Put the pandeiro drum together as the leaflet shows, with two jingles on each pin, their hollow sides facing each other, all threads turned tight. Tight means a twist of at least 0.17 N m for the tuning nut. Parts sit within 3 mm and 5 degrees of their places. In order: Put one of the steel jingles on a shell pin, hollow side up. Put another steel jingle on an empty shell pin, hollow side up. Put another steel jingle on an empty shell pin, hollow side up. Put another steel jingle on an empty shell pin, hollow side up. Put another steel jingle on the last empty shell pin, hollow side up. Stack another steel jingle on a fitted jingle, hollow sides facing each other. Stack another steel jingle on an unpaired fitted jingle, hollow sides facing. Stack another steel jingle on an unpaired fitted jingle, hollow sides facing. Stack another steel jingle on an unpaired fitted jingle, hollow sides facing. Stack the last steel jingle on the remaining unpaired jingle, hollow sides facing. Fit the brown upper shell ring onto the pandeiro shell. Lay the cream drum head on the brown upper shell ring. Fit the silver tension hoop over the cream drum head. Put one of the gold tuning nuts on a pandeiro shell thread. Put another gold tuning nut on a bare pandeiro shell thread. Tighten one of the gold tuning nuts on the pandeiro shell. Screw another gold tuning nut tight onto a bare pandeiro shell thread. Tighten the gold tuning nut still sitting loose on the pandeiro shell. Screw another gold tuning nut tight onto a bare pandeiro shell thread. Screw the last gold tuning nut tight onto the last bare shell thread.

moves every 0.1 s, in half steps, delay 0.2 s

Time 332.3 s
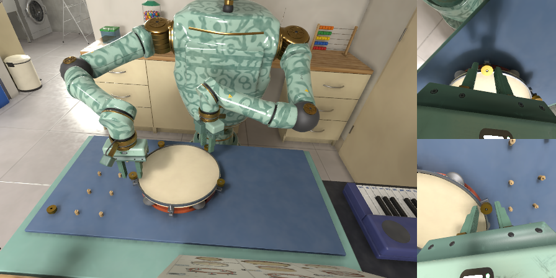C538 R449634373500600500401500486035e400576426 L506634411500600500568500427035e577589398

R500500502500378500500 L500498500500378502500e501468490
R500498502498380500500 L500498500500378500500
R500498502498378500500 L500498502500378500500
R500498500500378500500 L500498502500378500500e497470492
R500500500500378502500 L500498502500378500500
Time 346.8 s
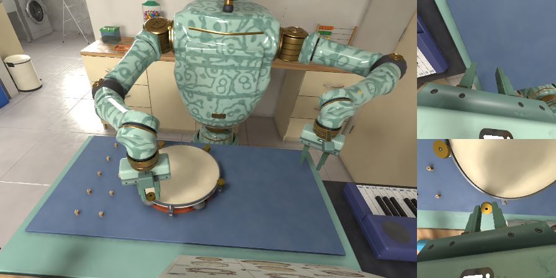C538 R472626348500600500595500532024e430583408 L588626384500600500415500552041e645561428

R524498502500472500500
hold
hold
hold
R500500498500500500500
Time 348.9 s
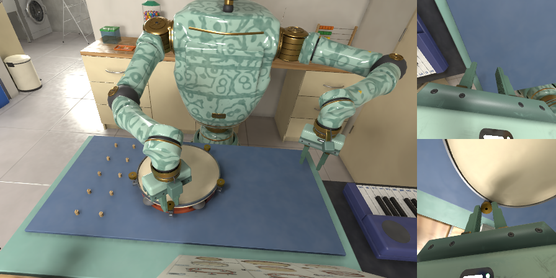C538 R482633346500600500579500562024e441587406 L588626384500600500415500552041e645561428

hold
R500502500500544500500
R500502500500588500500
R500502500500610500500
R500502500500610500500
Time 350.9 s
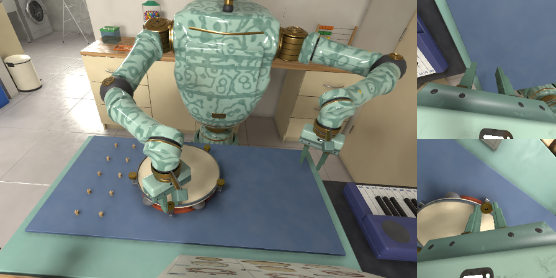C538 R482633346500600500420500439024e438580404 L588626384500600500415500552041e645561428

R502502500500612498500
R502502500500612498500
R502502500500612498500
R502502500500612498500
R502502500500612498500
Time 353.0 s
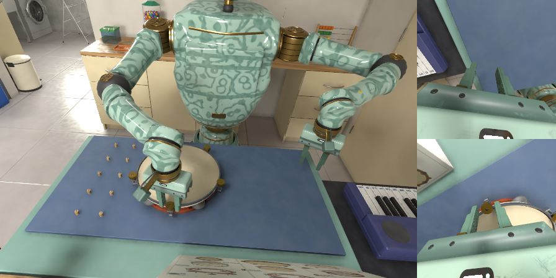C538 R482634346500600500402500518035e437577403 L588626384500600500415500552041e645561428

R500498500498382500500
R500500500500384502500
R500500502500384502500
R500498502500384500500
R500498502500382500500
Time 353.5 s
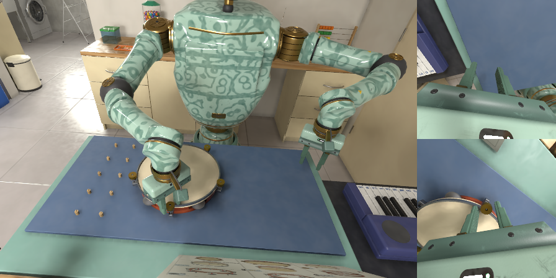C538 R482634346500600500436500424035e438580404 L588626384500600500415500552041e645561428

R500500500498382500500
R500500500498384500500
R500498500500384500500
R500498502500384502500
R500500502498384500500
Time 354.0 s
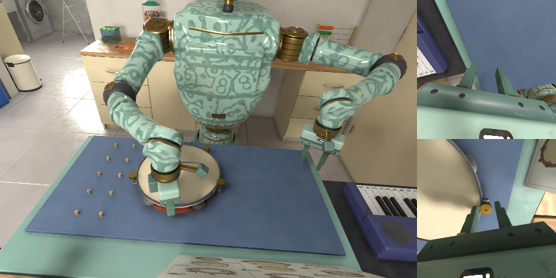C538 R482634346500600500534500406035e439583405 L588626384500600500415500552041e645561428

R500500500498384500500
R498500500500382500500
R500498500500382500500
R500498502498384500500
R500498502498384500500
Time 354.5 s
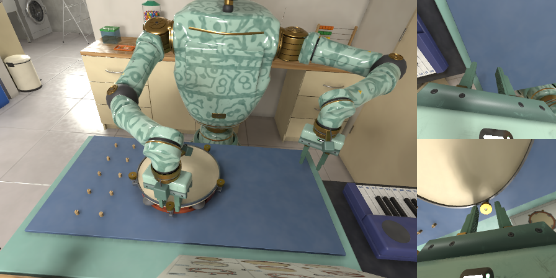C538 R482634346500600500599500483035e441586405 L588626384500600500415500552041e645561428

R500500502500384500500
R500500500500390500465
R500500500500430500500
R500498500498470500500
hold
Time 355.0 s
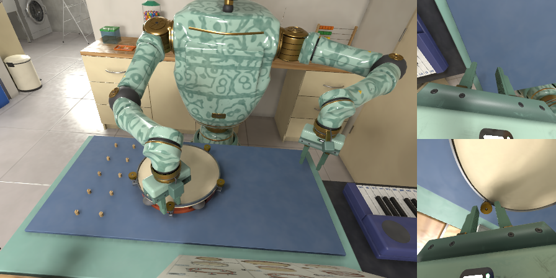C538 R482634346500600500565500576033e442588406 L588626384500600500415500552041e645561428

hold
hold
hold
R500498500500544500500
R500498500500588500500
R500498500500608500500
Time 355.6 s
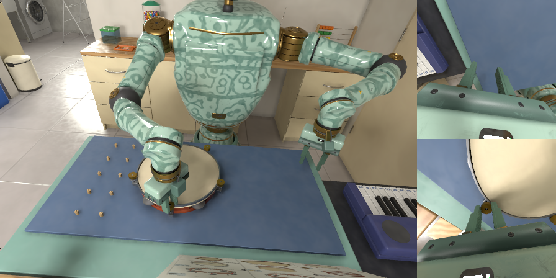C538 R482634346500600500557500582022e442588406 L588626384500600500415500552041e645561428

R500498502500608500500
R500498502500608500500
R500498502500608500500
R500498502500608500500
R502498502500608500500
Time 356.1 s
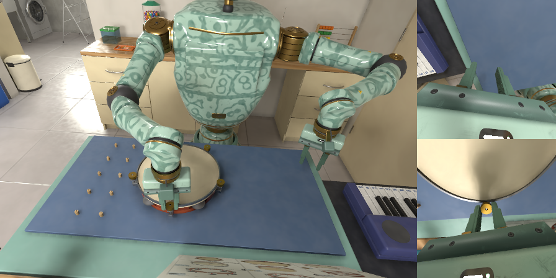C538 R482634346500600499600500501022e441587406 L588626384500600500415500552041e645561428

R502498502500608498500
R502498502500610498500
R502498500500610498500
R502498500500608498500
R502498500500608498500
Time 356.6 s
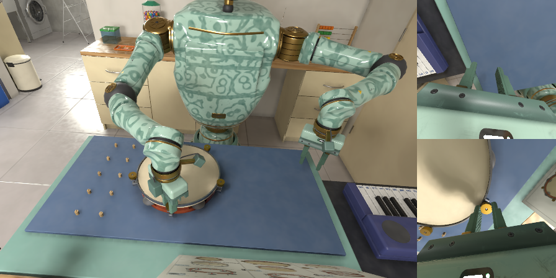C538 R481634346500600499556500417022e439584405 L588626384500600500415500552041e645561428

R502498500500608498500
R502498500500608500500
R502498500500608498500
R502498500500608498500
R500498500500608498500
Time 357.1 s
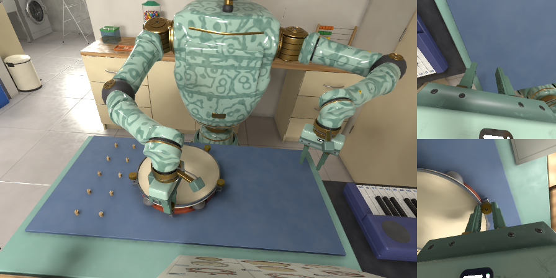C538 R482634346499600500463500407022e438582404 L588626384500600500415500552041e645561428

R500498500500610500500
R500498500500610500500
R500498500500608500500
R500496500500608498500
R500496500500608498500
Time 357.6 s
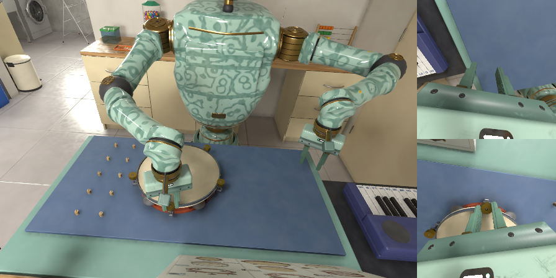C538 R482634346500600500402500479022e438579404 L588626384500600500415500552041e645561428

R500496500500608500500
R500496500500608500500
R500496500500608500500
R500496500500610500500
R500496500500602500513
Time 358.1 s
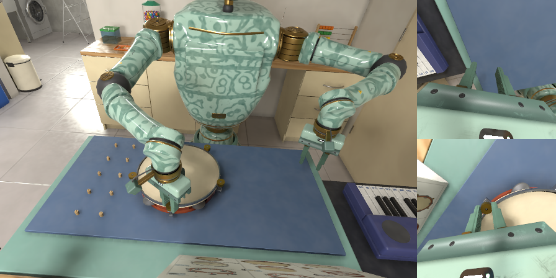C538 R482634346500600500428500569022e437576403 L588626384500600500415500552041e645561428

R500496500500564500500
R500496502500526500500
R500500502
hold
hold
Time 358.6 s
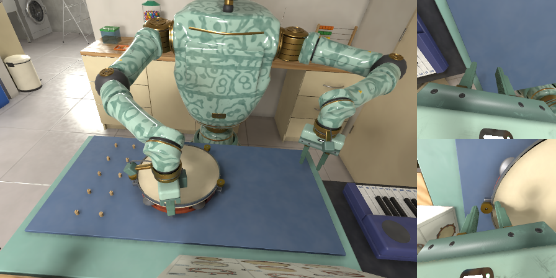C538 R482634346500600500478500598035e437573403 L588626384500600500415500552041e645561428

hold
R500498502500454500500
R500500502500406500500
R500500502500384500500
R500500500498384500500
R500498500498384500500
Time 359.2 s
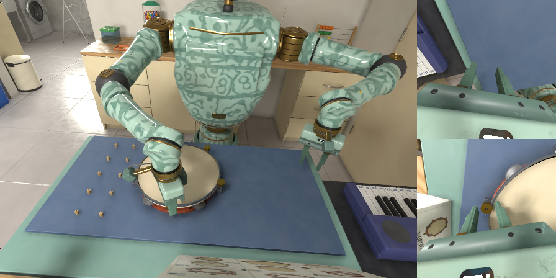C538 R482634346500600500448500585035e437574403 L588626384500600500415500552041e645561428

R500500502500384500500
R500498502500382502500
R500500502500382500500
R500498500500384500500
R500498500500382500500
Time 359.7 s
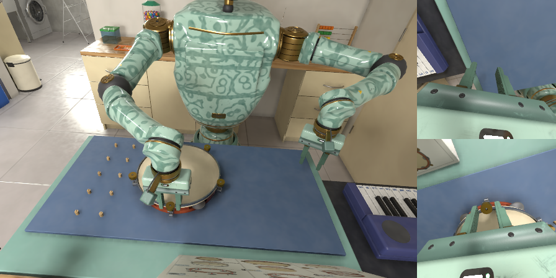C538 R482634346500600500400500497035e437578404 L588626384500600500415500552041e645561428

R500500500498384502500
R500500502498382500500
R500498502500384500500
R500498500500384500500
R500500500498382502500
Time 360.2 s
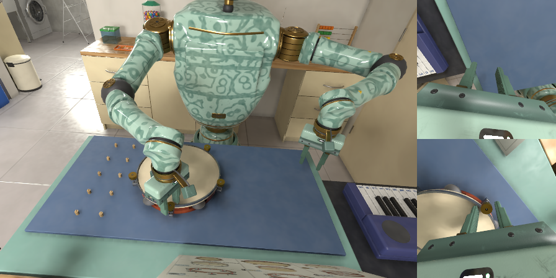C538 R482634346500600500453500412035e438581404 L588626384500600500415500552041e645561428

R500500500498382500500
R500500502500382500500
R500498502500384500500
R500498500498382502500
R500498500498382500500
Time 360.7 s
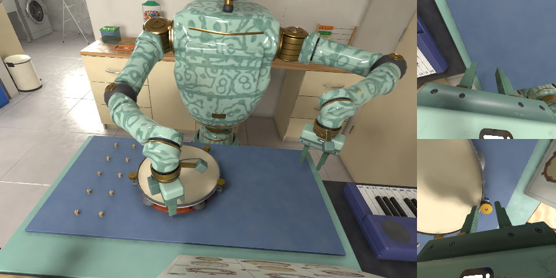C538 R482634346500600500553500415035e440584405 L588626384500600500415500552041e645561428

R500500502500384500500
R498500502500382500500
R500498500498384500500
R500498500498384500500
R500500502500382500500
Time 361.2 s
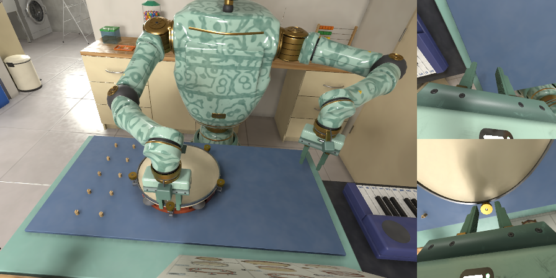C538 R482634346500600500600500505035e441587406 L588626384500600500415500552041e645561428

R500500502500390500465
R500498500500430500500
R500498500498472500500
hold
hold
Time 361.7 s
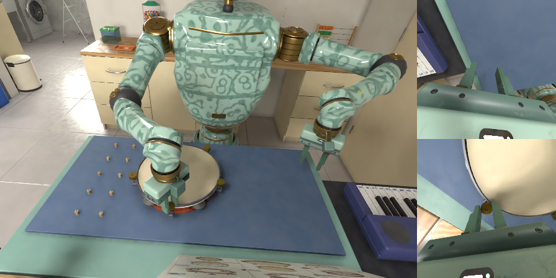C538 R482634346500600500557500582024e442588406 L588626384500600500415500552041e645561428

R500498500500544500500
R500498500500588500500
R500498500500608500500
R500498500500608500500
R500498500500610500500
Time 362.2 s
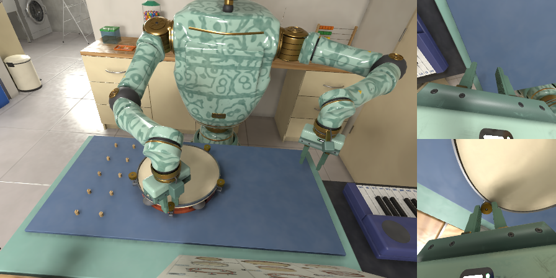C538 R482634346500600500577500564024e441588406 L588626384500600500415500552041e645561428

R500498500500610500500
R500498500500608500500
R500498500500610500500
R500498500500608498500
R500498500500608498500
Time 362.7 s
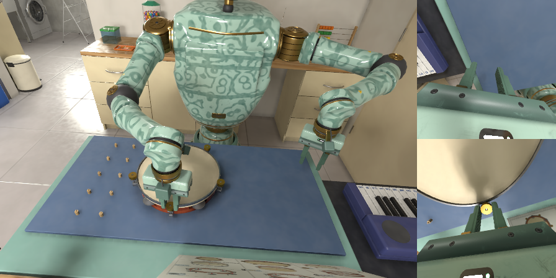C538 R482634346500600500596500473024e440586406 L588626384500600500415500552041e645561428

R500498500500610500500
R500498500500610500500
R500498500500608500500
R500498500500610500500
R500498500500610500500
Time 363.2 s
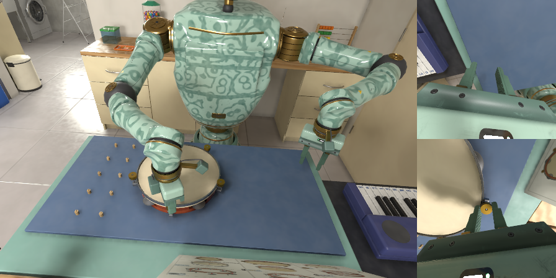C538 R482634346500600500531500405024e439584405 L588626384500600500415500552041e645561428

R500498502500608500500
R500498502500608500500
R500498502500608498500
R500498502500608498500
R500498502500610500500
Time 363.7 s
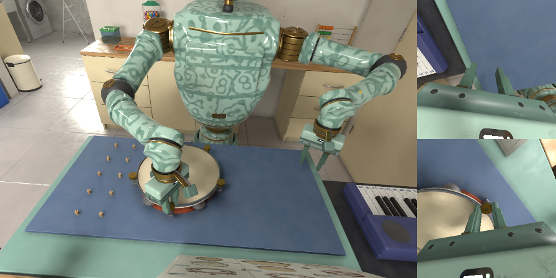C538 R482634346500600500438500421024e438581404 L588626384500600500415500552041e645561428

R500498502502610500500
R500498502500610498500
R500496502500608498500
R500496502500608500500
R500496502500608500500
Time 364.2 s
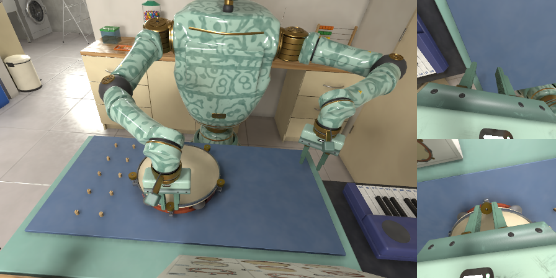C538 R482634346500600500400500507024e437578404 L588626384500600500415500552041e645561428

R500496502500610500500
R502496502500608500500
R502496502500600498511
R502496502500566498500
R498498502
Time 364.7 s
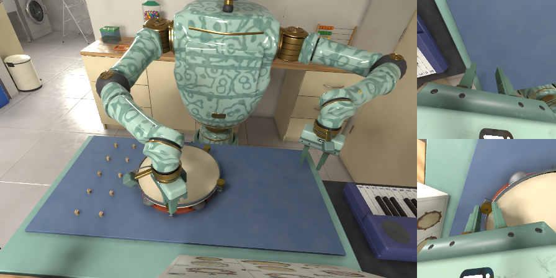C538 R482634346500600500450500587024e437575403 L588626384500600500415500552041e645561428

hold
hold
hold
R500500500500452500500
R500500500500404502500
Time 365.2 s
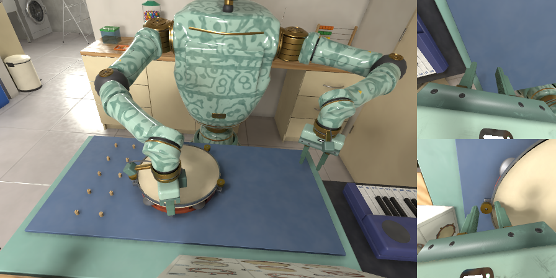C538 R482634346500600500477500597035e436573403 L588626384500600500415500552041e645561428

R500500502500382502500
R500498502500380500500
R500498502500380500500
R500498500500380500500
R500498500498380500500
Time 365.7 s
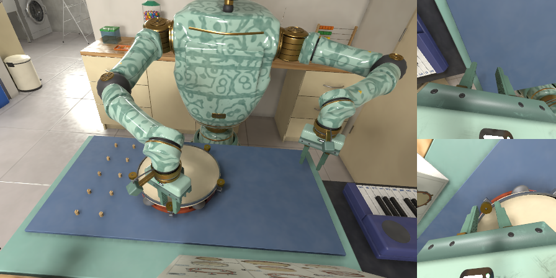C538 R482634346500600500411500546035e437576403 L588626384500600500415500552041e645561428

R500500500500380500500
R500500500500380500500
R500500502500382500500
R500498502498382500500
R500498500498382500500
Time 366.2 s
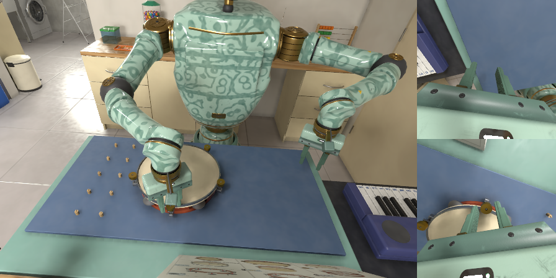C538 R482634346500600500417500444035e438580404 L588626384500600500415500552041e645561428

R500500500498382502500
R500500502500382502500
R500498502500380500500
R500498500500382500500
R500500500498380500500
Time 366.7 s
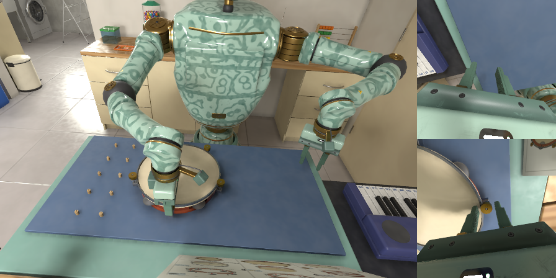C538 R482634346500600500510500400035e439583405 L588626384500600500415500552041e645561428

R500500500498380500500
R500498502498380500500
R500498502500382502500
R500500502500380502500
R500500500500380500500
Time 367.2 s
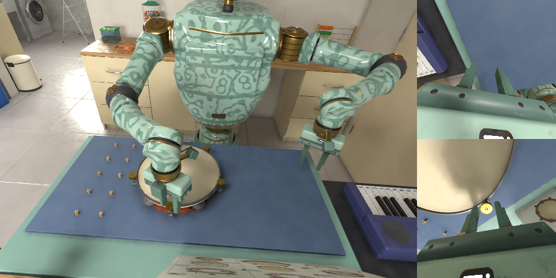C538 R482634346501600500592499461035e440586405 L588626384500600500415500552041e645561428

R500498500500380500500
R500498502498388500465
R500498502498428500500
R498500500500472500500
hold
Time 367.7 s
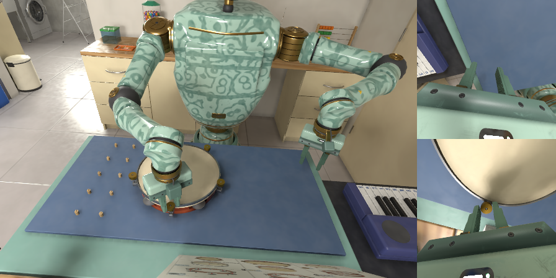C538 R482634346500600500581500558023e442588406 L588626384500600500415500552041e645561428

hold
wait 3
R500500500500544500500
R500500500500588500500
R500500500500608500500
R500500500500610500500
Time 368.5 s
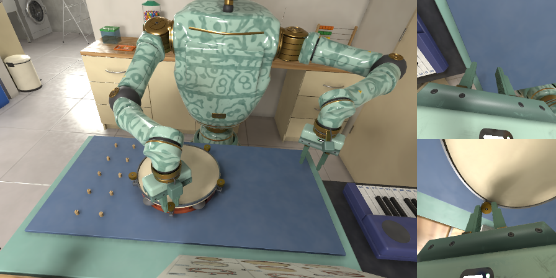C538 R482634346500600500584500554022e442588406 L588626384500600500415500552041e645561428

R498500500500610500500
R498500500500610500500
R498500500500612500500
R500500500500612500500
R500500500500612500500
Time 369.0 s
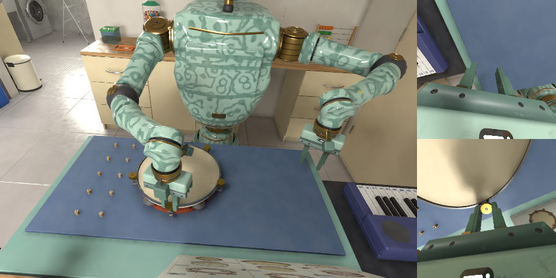C538 R482634346500600500592500461022e440586405 L588626384500600500415500552041e645561428

R500500500500610500500
R498500500500610498500
R498500500500608498500
R498500500500610500500
R500500500500606500500
